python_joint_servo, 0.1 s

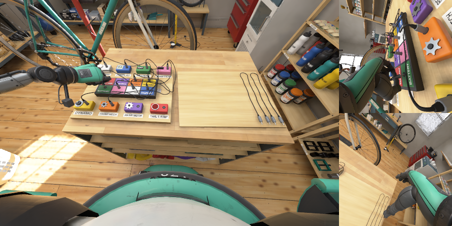R joints 108 50 -59 81 -108 98 -155, 573 -300 426, 0 0 -100, 100 0 0, 96, tips 15 -12 123, 21 106 124, 4 106 125, -13 107 122, -28 104 102. L joints 74 86 -88 107 102 -20 -70, 526 358 64, 54 18 -82, -42 91 -8, 0, tips 19 -35 106, 19 -56 108, 6 -45 63, -10 -43 56, -22 -42 51. Torso joints 252. Base. Head 3 53. Camera 122 4 468, 51 3 -86, 5 -100 -1
right.servo_j([1.887, 0.868, -1.024, 1.405, -1.886, 1.711, -2.707])
right.gripper.move(0.096)
right.move_thumb(0.015, -0.012, 0.123)
right.move_index(0.021, 0.106, 0.124)
right.move_middle(0.004, 0.106, 0.125)
right.move_ring(-0.013, 0.107, 0.122)
right.move_little(-0.028, 0.104, 0.102)
left.servo_j([1.297, 1.506, -1.529, 1.865, 1.784, -0.352, -1.214])
left.gripper.move(0.000)
left.move_thumb(0.019, -0.035, 0.106)
left.move_index(0.019, -0.056, 0.108)
left.move_middle(0.006, -0.045, 0.063)
left.move_ring(-0.010, -0.043, 0.056)
left.move_little(-0.022, -0.042, 0.051)
torso.move(0.252)
base.move(0.000, 0.000, 0.000)
head.move(0.051, 0.920)

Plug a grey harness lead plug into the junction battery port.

left.servo_j([1.295, 1.519, -1.531, 1.887, 1.761, -0.347, -1.190])
left.move_thumb(0.020, -0.040, 0.104)
left.move_index(0.019, -0.051, 0.105)
left.move_ring(-0.010, -0.042, 0.056)
